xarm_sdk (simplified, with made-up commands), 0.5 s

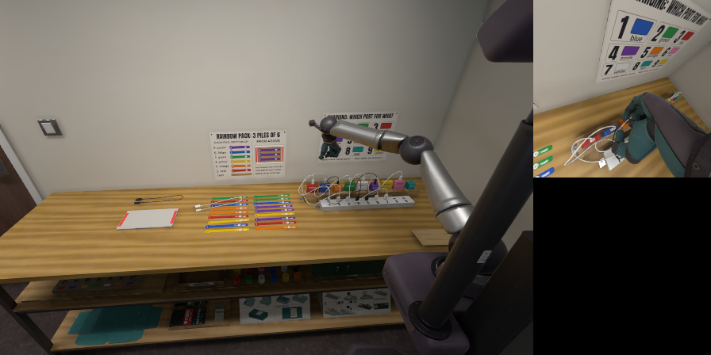R 738 250 251, 5 23 -97, 69 -71 -13, 11, tips 17 29 107, 18 66 108, 7 43 74, -10 40 66, -21 39 60. Base. Camera -382 535 823, 85 1 -52, 0 -100 0
arm.set_servo_cartesian([738.4, 249.9, 251.3, -172.5, -11.2, 42.9])
arm.set_gripper_position(94)
arm.move_thumb(17.5, 28.9, 106.6)
arm.move_index(17.6, 65.6, 107.9)
arm.move_middle(6.5, 43.3, 74.1)
arm.move_ring(-10.0, 40.5, 66.1)
arm.move_little(-21.3, 38.9, 59.8)
base.move(0.0, 0.0, 0.0)

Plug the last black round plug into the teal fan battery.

arm.set_servo_cartesian([761.5, 317.9, 270.1, -179.1, -17.4, 80.6])
arm.set_gripper_position(97)
arm.move_thumb(17.8, 28.2, 106.4)
arm.move_index(17.6, 65.8, 107.9)
arm.move_middle(6.6, 43.3, 74.3)
arm.move_ring(-10.0, 39.9, 65.5)
arm.move_little(-20.9, 38.9, 59.3)
base.move(0.1, 0.0, 0.0)
